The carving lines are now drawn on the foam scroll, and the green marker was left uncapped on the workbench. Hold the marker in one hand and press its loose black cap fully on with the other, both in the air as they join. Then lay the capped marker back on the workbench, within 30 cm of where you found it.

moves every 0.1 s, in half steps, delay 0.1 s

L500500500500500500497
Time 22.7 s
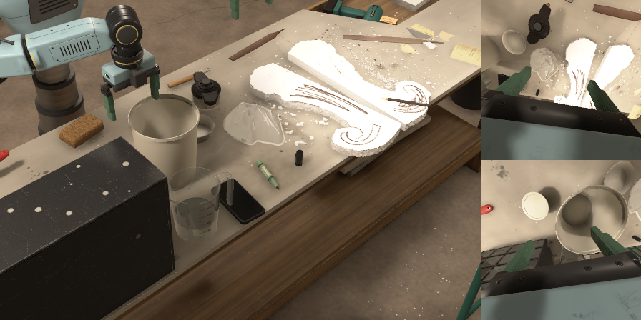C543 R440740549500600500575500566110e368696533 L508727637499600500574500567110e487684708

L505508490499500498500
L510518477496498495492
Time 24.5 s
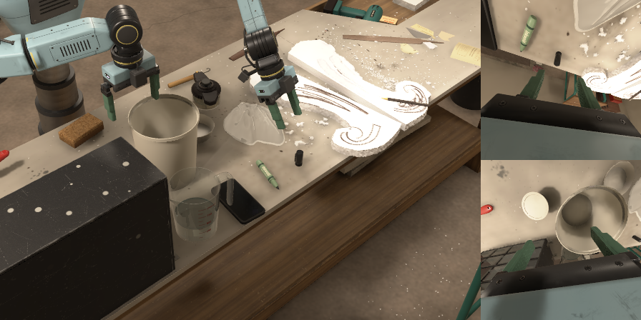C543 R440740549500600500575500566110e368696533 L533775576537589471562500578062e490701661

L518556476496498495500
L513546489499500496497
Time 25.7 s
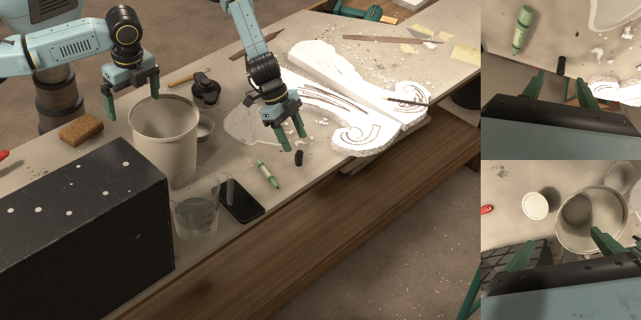C543 R440740549500600500575500566110e368696533 L537787571540587469561500579059e486711651

L503510497
L503508497500500500497
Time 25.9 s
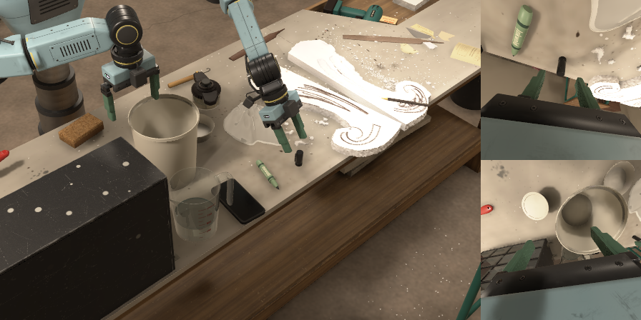C543 R440740549500600500575500566110e368696533 L537788570540587470561500579055e485712650

L503508497
L506508498500500500497
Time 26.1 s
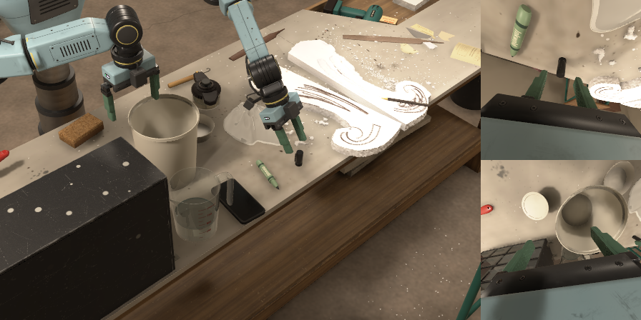C543 R440740549500600500575500566110e368696533 L537789570540587470561500579052e485713649

L504510499
L504510499500500500497
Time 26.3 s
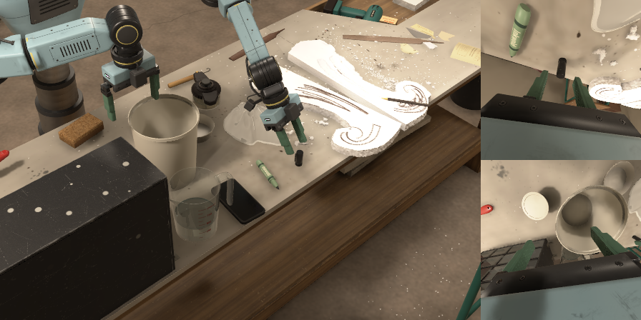C543 R440740549500600500575500566110e368696533 L538790570540587469561500579049e484714648

L503508497
L505508496500500500497
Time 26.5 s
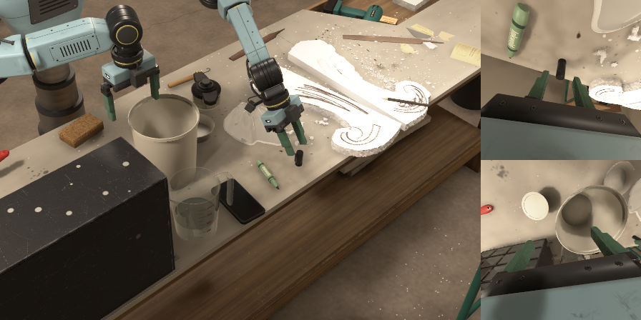C543 R440740549500600500575500566110e368696533 L538791570539587470561500579046e483715647

L505510496
L504510499
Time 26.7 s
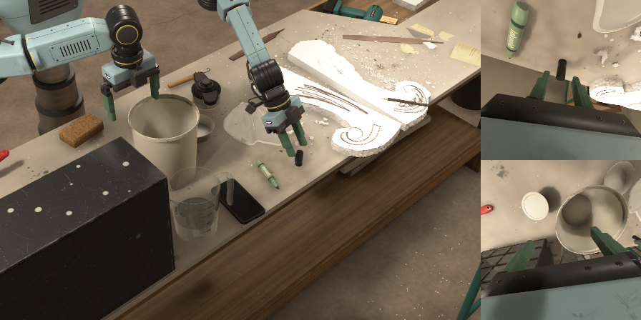C543 R440740549500600500575500566110e368696533 L539792569539587469561500579043e483716646

L504508499
L503508497500500500495
